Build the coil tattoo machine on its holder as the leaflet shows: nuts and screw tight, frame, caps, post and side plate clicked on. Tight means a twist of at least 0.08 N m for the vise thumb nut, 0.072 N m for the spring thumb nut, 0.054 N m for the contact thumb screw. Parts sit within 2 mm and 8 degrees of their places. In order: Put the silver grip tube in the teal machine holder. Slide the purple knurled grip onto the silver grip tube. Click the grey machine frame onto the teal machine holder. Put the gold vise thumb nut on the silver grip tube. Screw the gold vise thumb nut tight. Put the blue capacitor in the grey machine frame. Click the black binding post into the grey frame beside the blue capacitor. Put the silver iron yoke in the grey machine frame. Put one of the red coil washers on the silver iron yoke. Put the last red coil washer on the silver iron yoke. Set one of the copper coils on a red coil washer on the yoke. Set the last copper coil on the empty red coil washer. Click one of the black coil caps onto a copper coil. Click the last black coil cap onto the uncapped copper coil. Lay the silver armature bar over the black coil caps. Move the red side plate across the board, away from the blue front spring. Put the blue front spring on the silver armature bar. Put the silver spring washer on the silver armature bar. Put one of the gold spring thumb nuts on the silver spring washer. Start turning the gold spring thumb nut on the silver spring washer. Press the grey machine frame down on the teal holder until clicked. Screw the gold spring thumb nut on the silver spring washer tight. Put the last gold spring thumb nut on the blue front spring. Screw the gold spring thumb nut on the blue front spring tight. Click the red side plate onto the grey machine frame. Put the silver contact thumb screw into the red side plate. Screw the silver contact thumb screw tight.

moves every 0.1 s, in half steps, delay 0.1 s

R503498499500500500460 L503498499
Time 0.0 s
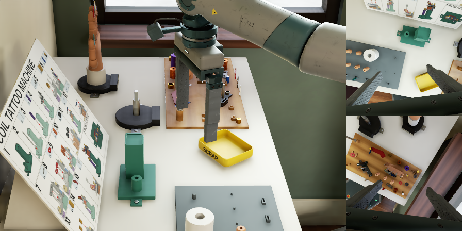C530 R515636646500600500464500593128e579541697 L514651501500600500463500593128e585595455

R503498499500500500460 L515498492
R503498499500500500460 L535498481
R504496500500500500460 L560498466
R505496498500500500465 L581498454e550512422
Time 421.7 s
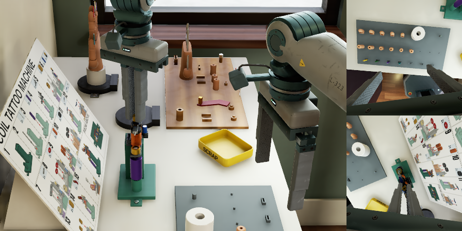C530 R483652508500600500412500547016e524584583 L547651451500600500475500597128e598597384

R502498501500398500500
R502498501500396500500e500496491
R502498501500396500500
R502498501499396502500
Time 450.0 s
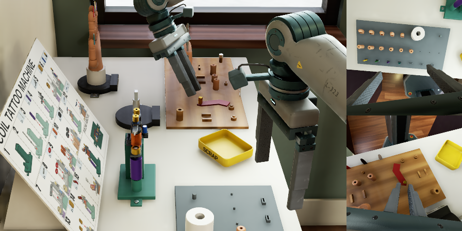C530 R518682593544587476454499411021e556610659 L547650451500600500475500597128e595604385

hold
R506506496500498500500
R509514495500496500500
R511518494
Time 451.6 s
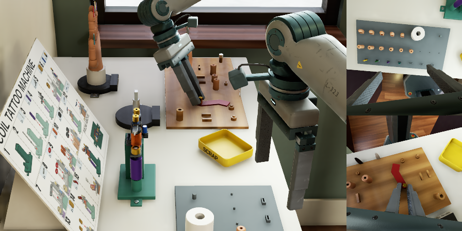C530 R521688591545587478455500411015e557612658 L547650451500600500475500597128e595604385

R502498501500500500497
hold
R501498498500500500497
R501498498
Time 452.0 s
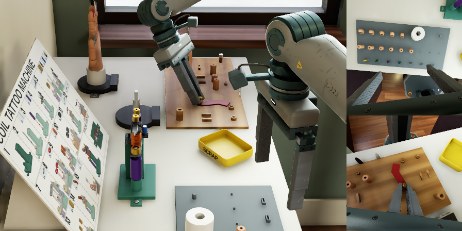C530 R521688591545587478455500411009e557612658 L547650451500600500475500597128e595604385

R501498498500500500497
R503498499
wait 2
R503498499500500500497
R503496499
R500482496
R498466490501500503500
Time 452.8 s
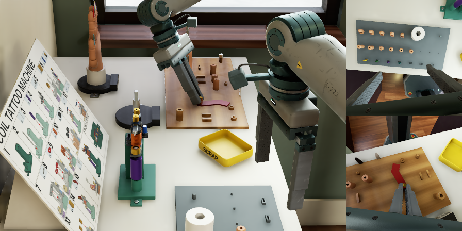C530 R521688591545586478455500411008e556613658 L547651451500600500475500597128e595604385

R492462485502498510500
R486466478504496520500
R470466455508490535500
R454458430511486552500
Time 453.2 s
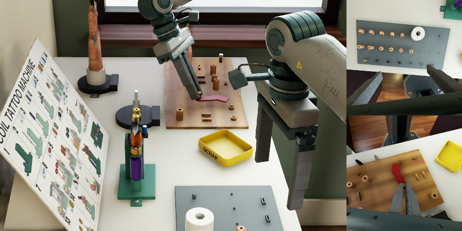C530 R520683589540589479456499410008e556610658 L547651451500600500475500597128e595604385

R439448409514484564500e463472467
R433442402516484569500
R431440401516484569500
R431438401515484571500
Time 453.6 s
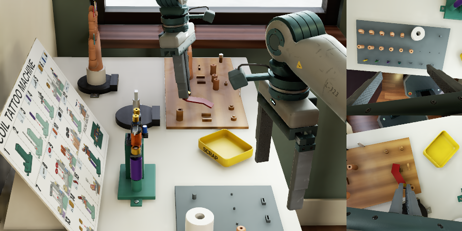C530 R510675575508599489466493406008e551606654 L547651451500600500475500597128e595604385

R431436401515482571500
R432432400515482571500
R433430398515482571500
R433428398515484571500
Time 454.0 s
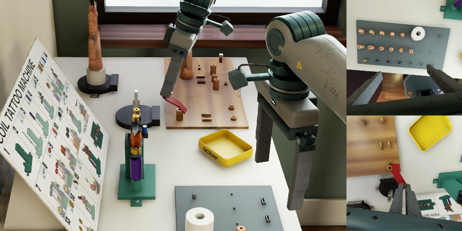C530 R497664557466594498481491402008e541604641 L547651451500600500475500597128e595604385

R435426399515484571500
R438426398515484571500
R445432397513484566500
R455440393512486559500
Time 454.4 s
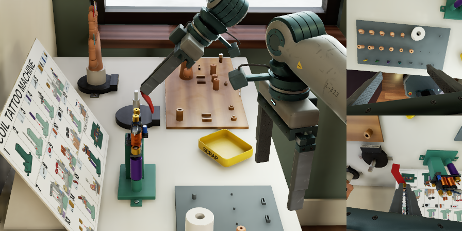C530 R485652539430571500494495400008e532603624 L547651451500600500475500597128e595604385

R473460388508492539500
R490478380
R499490380
R505496385e486500383
